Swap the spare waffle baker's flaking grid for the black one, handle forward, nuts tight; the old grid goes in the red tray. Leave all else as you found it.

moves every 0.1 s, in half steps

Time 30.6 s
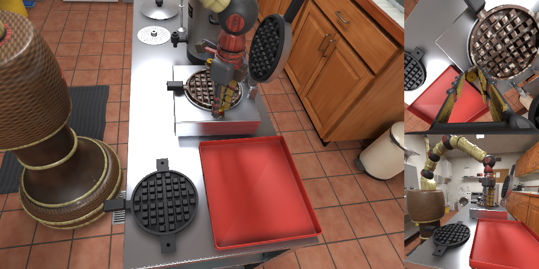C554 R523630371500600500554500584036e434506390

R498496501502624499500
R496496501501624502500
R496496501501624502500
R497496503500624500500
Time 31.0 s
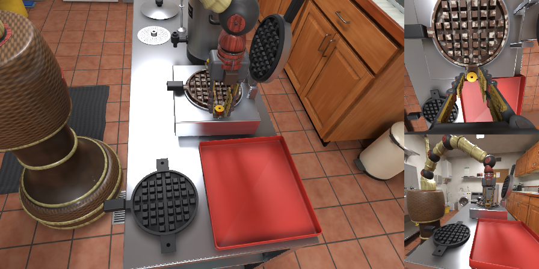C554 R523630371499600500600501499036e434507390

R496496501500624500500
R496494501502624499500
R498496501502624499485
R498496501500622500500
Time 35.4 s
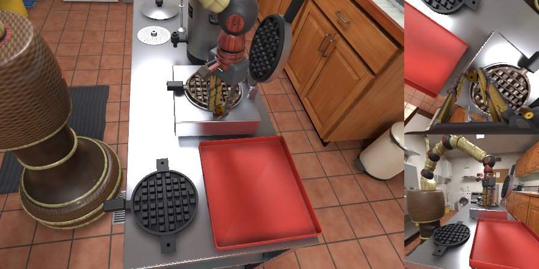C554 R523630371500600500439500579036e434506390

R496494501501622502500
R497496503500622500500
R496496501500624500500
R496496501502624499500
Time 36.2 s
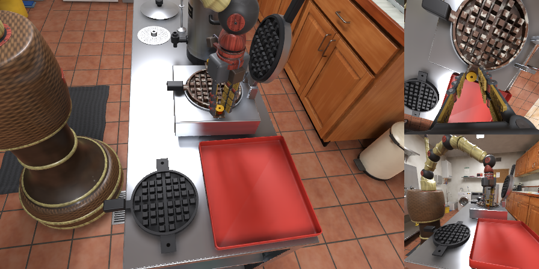C554 R523630371500600500591500542036e434507390

R496496501502624499500
R496496501501624502500
R496496501501622502500
R499496503500622500500
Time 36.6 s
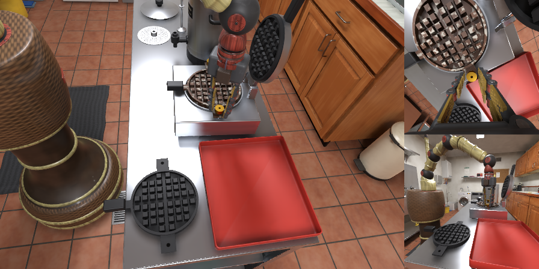C554 R523630371499600500590501456036e434507390

R496496501500624500485
R496496501502624499500
R496496501502618499500
R498496501500590500500
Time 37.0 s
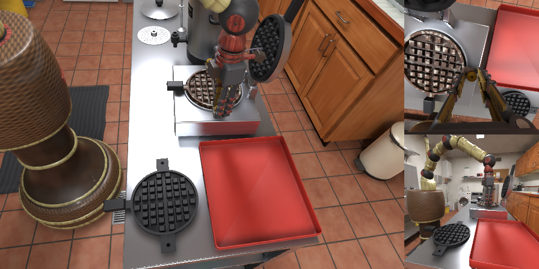C554 R523630371500600501525501403031e434507390

R498496501500556500500
R498496501500526500500
hold
hold
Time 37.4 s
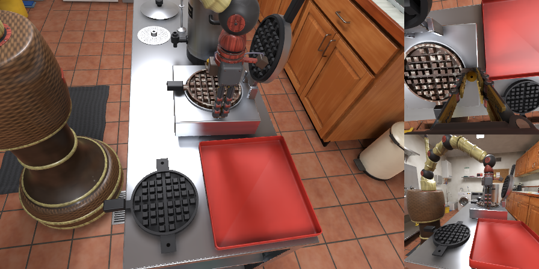C554 R523630371500600500508500400027e434507390

R496496501499450498500
R496496501499400498500
R498496501497378499500
R498496501497376499500
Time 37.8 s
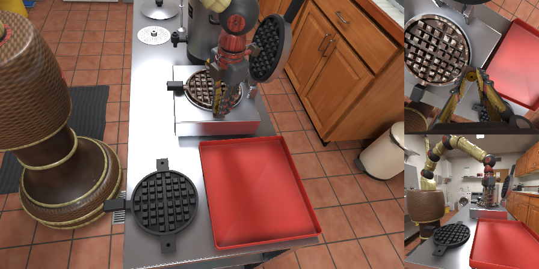C554 R523630371499600500569500427026e434507390

R496496501499376498500
R496496501499376498500
R496496501499376498500
R497496503499376498500
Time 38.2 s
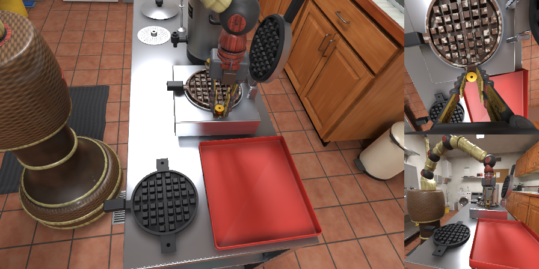C554 R523630371499600500600501498026e434507390

R497496503499376498500
R497496503499376498500
R496496501499376498500
R496496501499376498500
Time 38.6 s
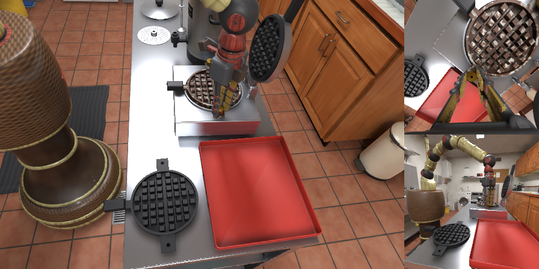C554 R523630371500600500555500583026e434507390

R496496501500376500500
R496496501500376500500
R496496501500376500500
R496496501500376500500
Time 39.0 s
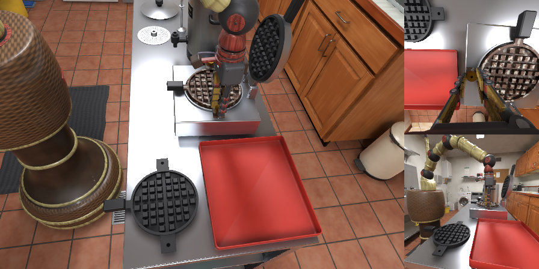C554 R523630371500600500469500595026e434507390

R496496501499376498500
R496496501499376498500
R496496501497376499500
R496496501497376499500
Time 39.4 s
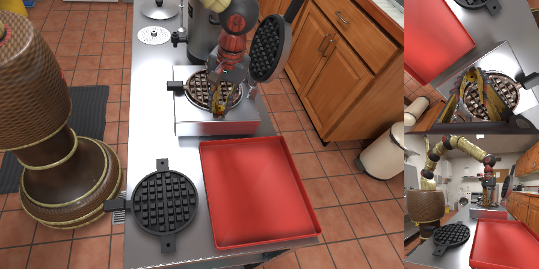C554 R523630371500600500406500535026e434507390

R496496501497376499500
R496496501499376498510
R496496501499376498500
R496496501499382498500
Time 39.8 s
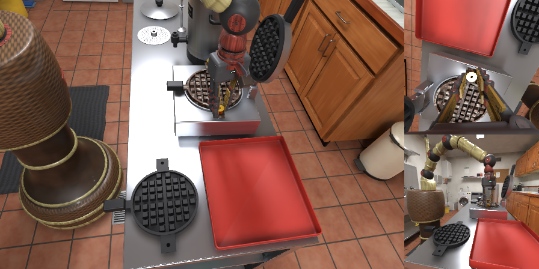C554 R523630371499600501409500458028e434507390

R496496501499412498500
R498494501499454498500
R498496501499524498500
R498496501500586500500
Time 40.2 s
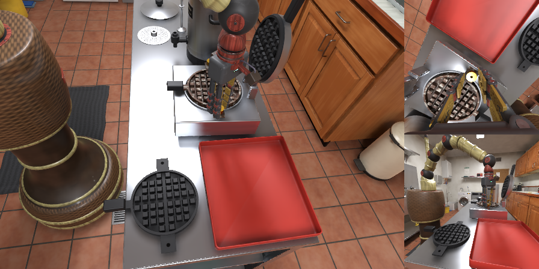C554 R523630371500600500421500439036e434507390

R496496501500618500500
R498494501500624500500
R496496501500624500500
R498494501502624499500
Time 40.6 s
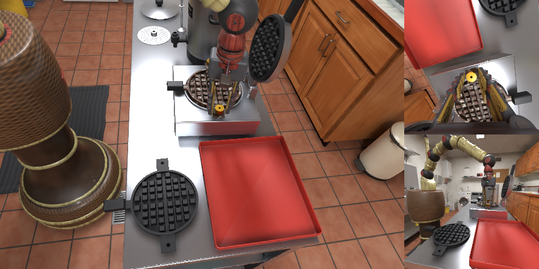C554 R523630371500600500403500523036e434506390

R498496501502624499500
R498496501501624502500
R498496501501624502500
R498496501500624500500
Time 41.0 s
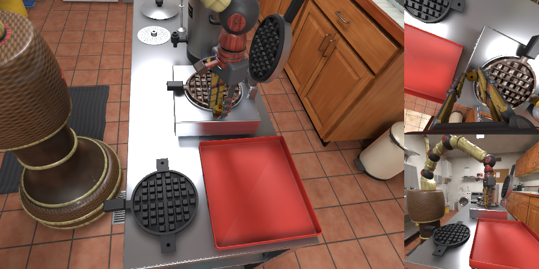C554 R523630371500600500448500585036e434507390

R496496501500622500500
R494496502502622499500
R496496501502624499500
R496496501500624500500
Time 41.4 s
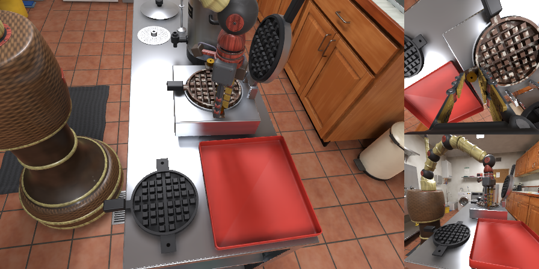C554 R523630371500600500544500590036e434506390

R498494501500624500500
R499494503502624499500
R498496501502624499500
R496496501501624502500
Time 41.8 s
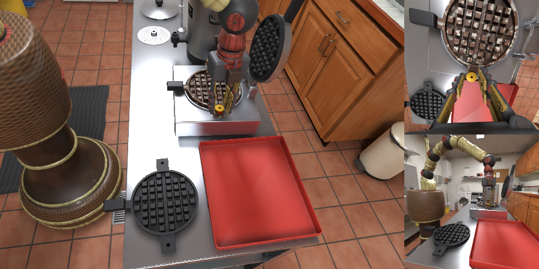C554 R523630371500600500598500521036e434506390

R496496501501624502500
R496496501500624500500
R496498501502624499500
R496496501502622499481
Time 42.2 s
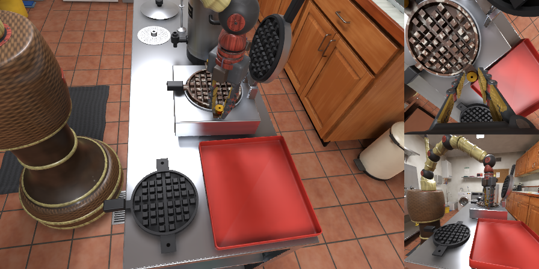C554 R523630371500600500577500436036e434507390

R498496501500622500500
R498496501500618500500
R497496503500590500500
R496496501500548500500
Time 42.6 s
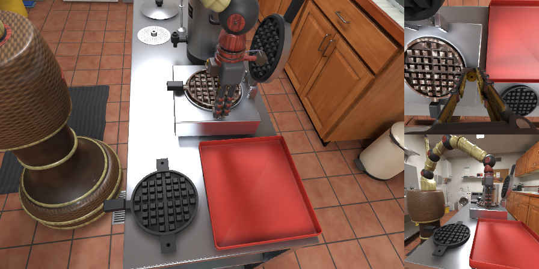C554 R523630371500600500515500401027e434507390

R496496501500478500500
R496496501500416500500
R498494501499384498500
R498494501499378498500
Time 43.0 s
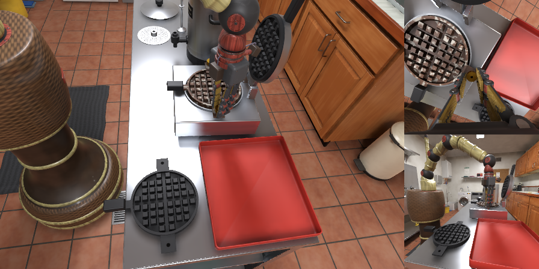C554 R523630371500600500568501426026e434507390

R498494501497378499500
R498494501497378499500
R498494501499378498500
R496494501499380498500
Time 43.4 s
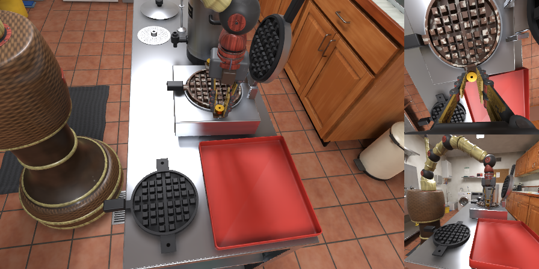C554 R523630371499600500600501506026e434507390

R496494501499380498500
R496494501499378498500
R496494501499378498500
R497496503499378498500
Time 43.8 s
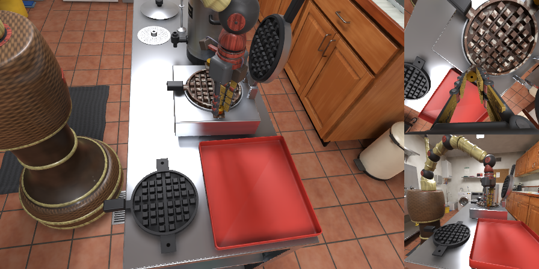C554 R523630371500600499559501581026e434506390

R497496503499378498500
R496496501500378500500
R496494501500380500500
R496494501500380500500
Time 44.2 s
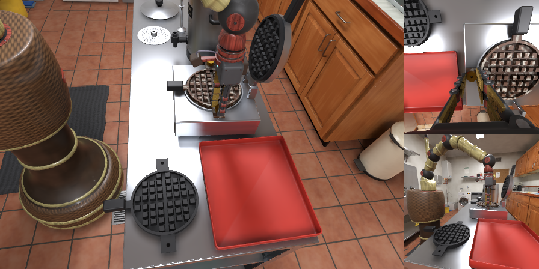C554 R523630371500600500486500599026e434506390

R496496501500378500500
R496496501500378500500
R496496501497378499500
R496494501497378499500
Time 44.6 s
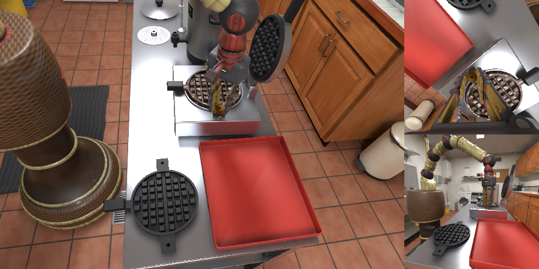C554 R523630371500600500415500552026e434507390

R496494501499380498500
R496492501499380498500
R496492501499378498500
R496492501498378501500
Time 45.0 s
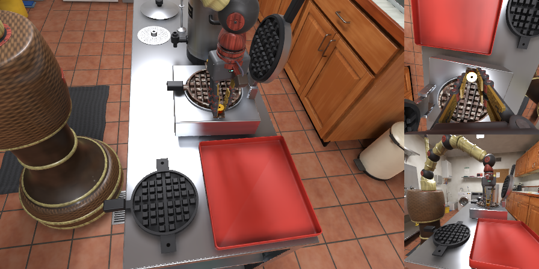C554 R523629371500600501409500458026e433506390

R498494501498378501500
R498494501499386498500
R496494501499428498500
hold
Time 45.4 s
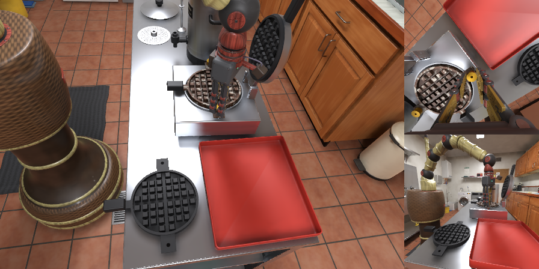C554 R523629371500600500454500411026e433506390

R496494501500496500500
R498496501
hold
R498494501500504500500
